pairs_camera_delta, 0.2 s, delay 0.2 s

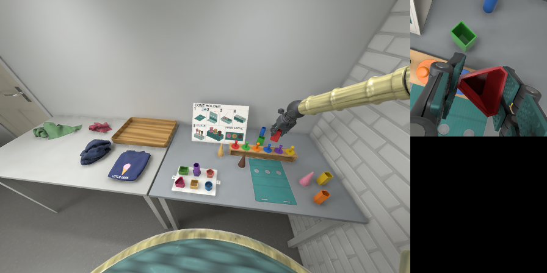R 455 -30 865, 5 44 90, 99 7 -9, 42. Base. Camera 1569, 0 -75 -66

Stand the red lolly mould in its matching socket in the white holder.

position x=-95 y=+26 z=-27 rotation rx=-0.3 ry=-3.8 rz=-2.7 grip=-8 | base forward=+0 left=+0 turn_left=+0.0
